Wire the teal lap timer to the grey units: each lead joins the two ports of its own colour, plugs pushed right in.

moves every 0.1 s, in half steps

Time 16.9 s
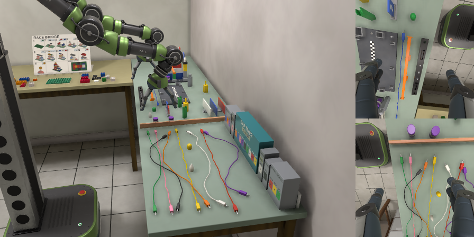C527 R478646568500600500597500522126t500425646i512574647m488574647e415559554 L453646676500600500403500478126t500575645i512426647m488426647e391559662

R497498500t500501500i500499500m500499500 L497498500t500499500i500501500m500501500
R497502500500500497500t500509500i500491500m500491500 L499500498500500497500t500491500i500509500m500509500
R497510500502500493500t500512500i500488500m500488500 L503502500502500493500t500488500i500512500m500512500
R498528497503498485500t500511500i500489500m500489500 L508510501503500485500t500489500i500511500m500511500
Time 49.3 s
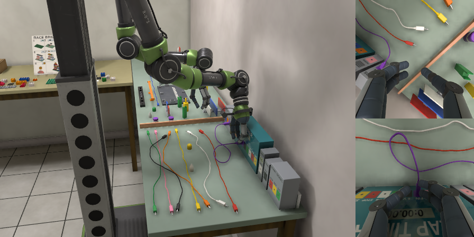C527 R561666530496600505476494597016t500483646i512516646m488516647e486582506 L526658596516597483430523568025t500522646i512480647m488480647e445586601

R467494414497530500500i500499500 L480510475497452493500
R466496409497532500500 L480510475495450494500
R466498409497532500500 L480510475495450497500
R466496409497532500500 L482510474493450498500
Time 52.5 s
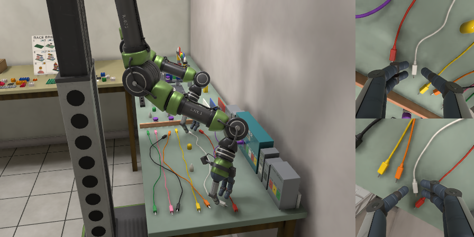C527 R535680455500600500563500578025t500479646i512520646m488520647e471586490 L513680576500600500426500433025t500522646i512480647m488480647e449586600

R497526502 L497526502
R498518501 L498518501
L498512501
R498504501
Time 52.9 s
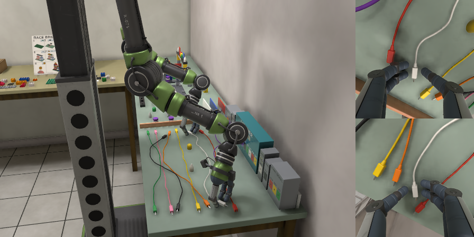C527 R535683455500600500563500578025t500478645i512520646m488520647e473586490 L513683576500600500426500433025t500522646i512480647m488480647e451586600

hold
hold
R499500498t500504500i500496500m500496500 Lt500496500i500504500m500504500
R500498497t500505500m500495500 Lt500495500i500505500m500505500
R500500497i500496500 Li500505500m500505500
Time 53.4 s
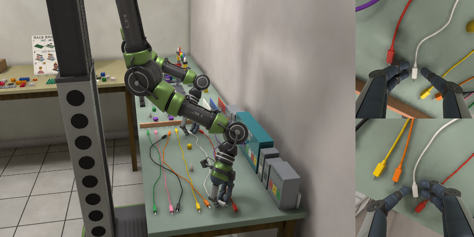C527 R535683455500600500563500578020t500481645i512518646m488518647e473586490 L513683576500600500426500433020t500520646i512482647m488482647e451586600

R502502499t500505500i500496500m500495500 Lt500495500i500505500m500505500
Rt500505500i500496500m500495500 L498504501t500495500i500505500m500505500
Rt500505500i500496500m500495500 Lt500495500i500505500m500505500
Rt500505500i500495500m500495500 Lt500495500i500505500m500505500
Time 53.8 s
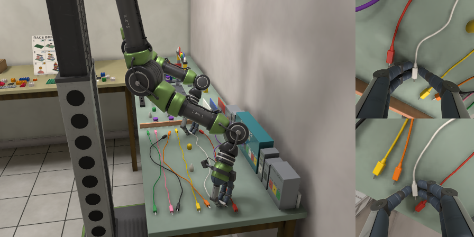C527 R535683454500600500563500578010t500486645i512513646m488513647e474586489 L513683576500600500426500433010t500515646i512488647m488488647e451586600

Rt500503500i500495500m500495500 Lt500495500i500505500m500505500
Rt500501500i500499500m500499500 L498504501t500499500i500506500m500501500
Rt500506497i500497498m500496498 Lt500496498i500503498m500503498
Rt500510495i500494497m500493496 Lt500491496i500505497m500506497
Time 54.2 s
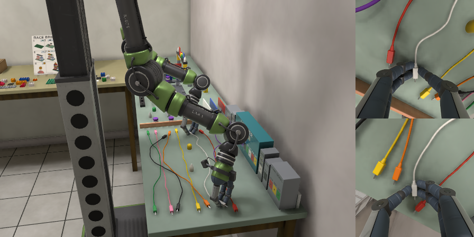C527 R535682454500600500563500578008t500486646i512512647m488511647e474586489 L513682576500600500426500433008t500515646i512491648m488490647e451586600

Rt500513494i500492496m500491496 Lt500487494i500507496m500509496
Lt500487495i500508497
Rt500510496i500492497 Li500508496
hold
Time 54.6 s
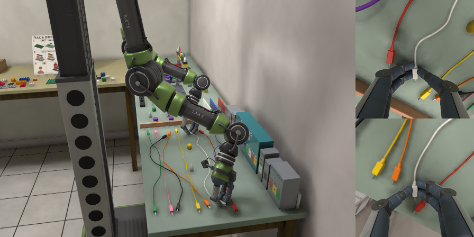C527 R535683454500600500563500578006t500488645i512512646m488511646e474586489 L513683576500600500426500433005t500513645i512491646m488490646e451586600

hold
R497492502 L497492500i500508497
R495480504 L497480500500502500500
R495454507500498500500t500508497i500493497m500493497 L498454497500506500500
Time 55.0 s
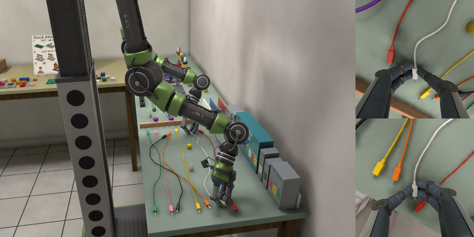C527 R535682454500600500563500578006t500488645i512512646m488511646e473586490 L513682576500600500426500433005t500512645i512491646m488490646e451586600

R495430507502496499500t500507498i500494498m500494498 L496430495499510498500t500493498i500506498m500506498
R494410505503492498500 L495410497499520496500
R491402502503488498500 L490404500498530491500t500493497
R490408500503488498500t500509496i500493497m500493497 L488412502498534481500t500491496i500508497m500508497
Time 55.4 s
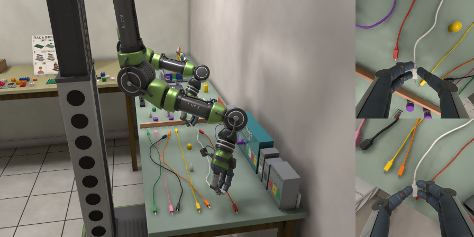C527 R535671455501600501560499580007t500488645i512512646m488511646e466586492 L513671576501600499421501438006t500512645i512490647m488490647e445586601

R488422502504488499500t500510496i500492497m500492497 L486426501497534474500t500490496m500509497
R485436504504488499500i500491496m500491496 L482438499496532470500t500489495i500509496m500510496
R484446505504488499500t500508497i500492497m500492497 L480444498496532470500t500491497i500508497m500509497
R481454505503488498500t500506498i500494498m500494498 L480452498497530474500t500493497i500507497m500507497
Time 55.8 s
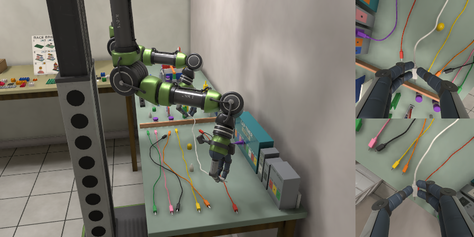C527 R533657456501600504554496584006t500488645i512512646m488511646e460586493 L511658575517598496411514456005t500512645i512490647m488490647e434586603

R482462507503490498500 L482462497498526478500
R484472505503492498500 L488474497499520486500
R491482505t500507497 L490484498500514490500
R494490502 L494490499
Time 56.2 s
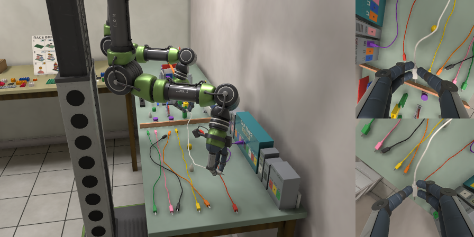C527 R530652456503600505549494587007t500488645i512512646m488511646e456586495 L509652575526596492408523468005t500512645i512491646m488490647e427585605

R497496500500498500500
hold
hold
hold
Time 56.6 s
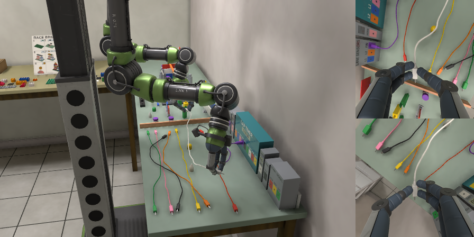C527 R530652456502600505549494587007t500488645i512512646m488511647e456586495 L509652575527596492408524469005t500512645i512491646m488490647e427585605

hold
B501499498
R498498501 B508492491
B519481480
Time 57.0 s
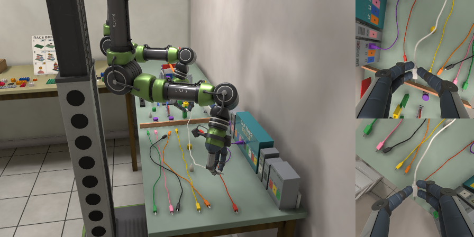C527 R530652456503600505549494587007t500488645i512512646m488511647e456586494 L509652574527596492408524470005t500512645i512491646m488490647e428585605

R503502498 B530470469
B537462461
B540458457
B539460458
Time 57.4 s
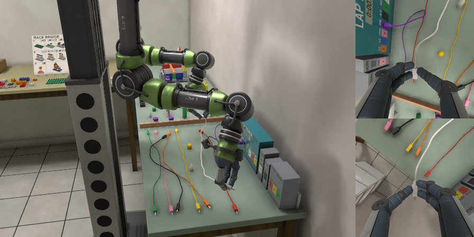C527 R537652433503600505558494581007t500488645i512512646m488511647e467586479 L529652553526596489405523480005t500512645i512491646m488490647e451585593

B533466464
B523476474
B511488487
hold
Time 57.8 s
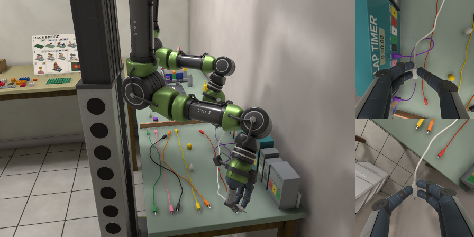C527 R541653415503600506565494576007t500488645i512512646m488511647e473586468 L542652535525596488403523488005t500512645i512491646m488490647e466585582

hold
hold
hold
hold
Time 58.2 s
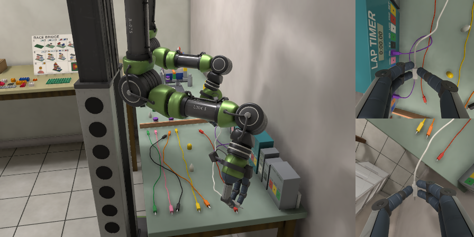C527 R539651418504600505564494576007t500488645i512512646m488511647e474586469 L540652538525596487404524487005t500512645i512491646m488490647e466585583

hold
hold
hold
hold
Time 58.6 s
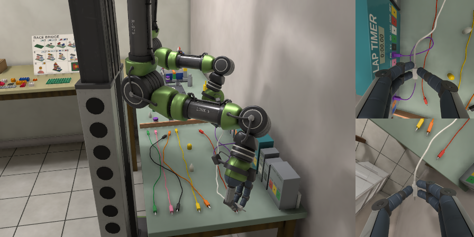C527 R540652416503600505564494576007t500488645i512512646m488511647e474586468 L542652536525596487404523488005t500512645i512491646m488490647e467585582

hold
hold
hold
hold
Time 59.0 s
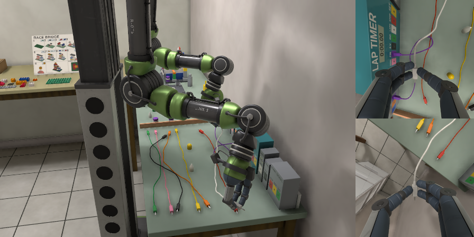C527 R540652417503600505564494576007t500488645i512512646m488511647e474586468 L541652537525596487404523487005t500512645i512491646m488490647e467585582

hold
R500498503500498500500 L497498500499504498500
R501498504502496499500 L499498498500508497500
R505498509502494499500 L502500496501518494500
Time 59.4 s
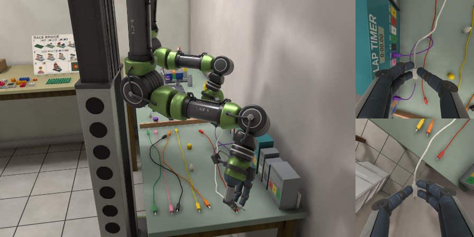C527 R540652417503600505564494577007t500488645i512512646m488511647e474586468 L541652536525596486404524489005t500512645i512491646m488490647e467585582

R509498511503490498500 L507500492501528492500
R512500516505486496500 L508500488500538487500
R515500516505484496500 L512500486502544486500
R518500519506482495500t500506498i500493497 L512500483503546485500
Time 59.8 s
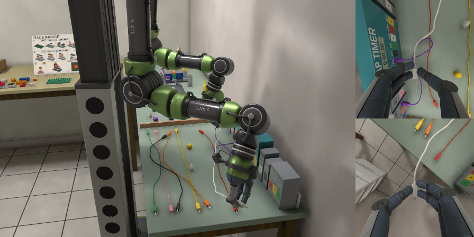C527 R542652419504600508558491581007t500488645i512512646m488511647e474586468 L543652535528594482405530507005t500512645i512491646m488490647e468585582

R519500521506482495500 L513502482504548486500
R520500522506480495500 L512502480506548488500
R520502522506480495500 L515504480507548489500
R522502524505480493500 L515504478508548491500
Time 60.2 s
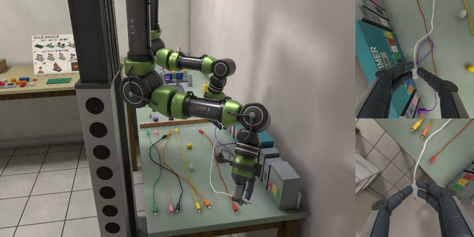C527 R545652422506599511550488586007t500488645i512512646m488511646e474586468 L545652532529593477411535530005t500512645i512491646m488490647e471586582

R522504524505482493500 L517506476510548490500
R521504527506482495500 L517508473511550491500
R522506528506482495500 L517510473512550493500
R525508531506480495500 L520512471513548497500
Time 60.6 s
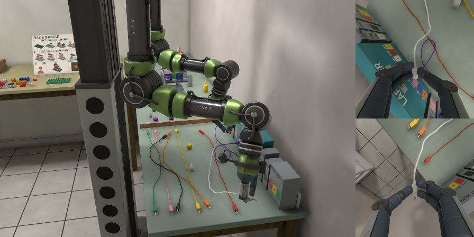C527 R549653426507599515540483590007t500488645i512512646m488511646e474586468 L548654528527593474425537555005t500512645i512491646m488490647e476586579

R526510533506480495500 L521516468514548499500
R527512534506482495500 L522518467516548500500
R529514536506482495500 L522520464517548502500
R529514536506482495500 L524522463518546506500
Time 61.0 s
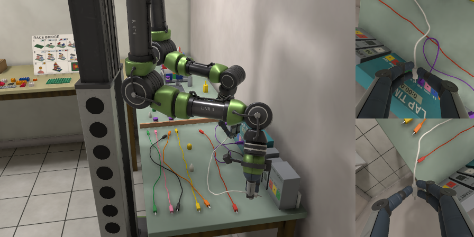C527 R554655431508598519530479593007t500488645i512512646m488511646e475586467 L552656522521595475444532577005t500512645i512491646m488490647e483586574

R526514536505482496500 L524522463519544508500
R525512534505484496500 L521524465522544511500
R523512532505484496500 L521528468523542512500
R522510528505484496500 L519534472522540515500
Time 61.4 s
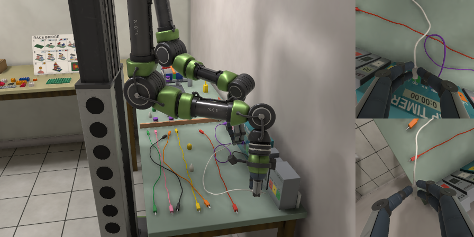C527 R558657437507597523520476595007t500488645i512512646m488511646e476586466 L556661516510598482465520591005t500512645i512491646m488490647e494585564

R519508523505486496500 L517538476522538515500
R515506519505488496500 L513544482516534510500
R511504514505488496500 L508546488512532506500t500491497m500508497
R507502509 L503540495507524502500t500490496i500508497
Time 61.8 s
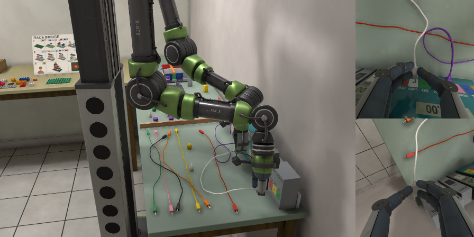C527 R562659441507596526512473596007t500488645i512512646m488511646e478586466 L559668513499600493484507598005t500512645i512491646m488490647e503581555

R502500506500494497500 L502528499503516500500t500489495i500509496m500510496
R500498503 L501514502t500492497i500506497m500507497
L500508503
hold
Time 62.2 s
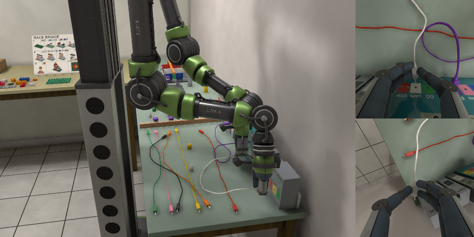C527 R563659442508596527508473596007t500488645i512512646m488511646e477586466 L559672512498600495493505600005t500512645i512490646m488490647e505580552

L498500501i500507498
hold
hold
L502498503498502501500
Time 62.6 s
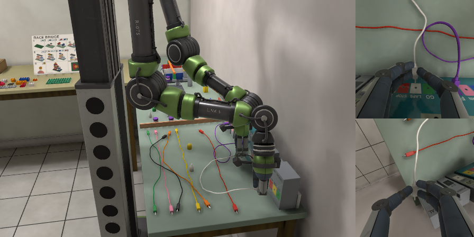C527 R563659441508596527508473596007t500488645i512512646m488511646e477586466 L559673512498600495493505600005t500512645i512490647m488490647e505580552

L507498505500504503500
L513498507498504504500
L518498506500504503500
L518498506
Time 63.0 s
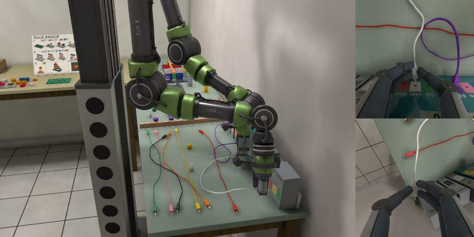C527 R563659441508596527508473596007t500488645i512512646m488511646e477586466 L561672513497600494495506600005t500512645i512490647m488490647e507580552

L517498505
L511498504
L510498502
hold
